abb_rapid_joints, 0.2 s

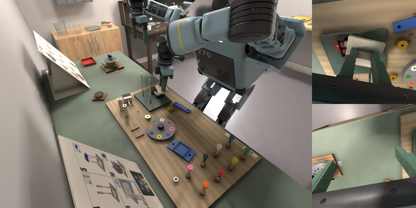R joints 151 70 -95 128 -66 103 -119, 362 -310 231, 0 0 -100, 1 100 0, 110. L joints 146 10 -115 109 107 -61 70, 422 -14 93, 7 -7 -100, 34 94 -4, 27. Torso joints 383. Base. Camera 800 510 522, -42 -65 -64, -83 56 -3
T_ROB_R: MoveAbsJ [150.8,69.8,-94.8,127.8,-65.7,103.0,-119.1], vmax, fine, tool0;
T_ROB_R: g_MoveTo 110.0;
T_ROB_L: MoveAbsJ [145.6,9.6,-114.8,108.6,106.8,-60.6,70.2], vmax, fine, tool0;
T_ROB_L: g_MoveTo 26.8;
Set_torso [383.3];
Set_base [0.0,0.0,0.0];

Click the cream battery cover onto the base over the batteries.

T_ROB_R: MoveAbsJ [151.0,69.7,-94.6,127.8,-65.5,103.2,-119.0], vmax, fine, tool0;
T_ROB_L: MoveAbsJ [145.8,5.4,-116.0,105.6,107.4,-58.4,86.4], vmax, fine, tool0;
T_ROB_L: g_MoveTo 0.0;
Set_torso [382.3];
Set_base [-0.1,-0.1,0.0];
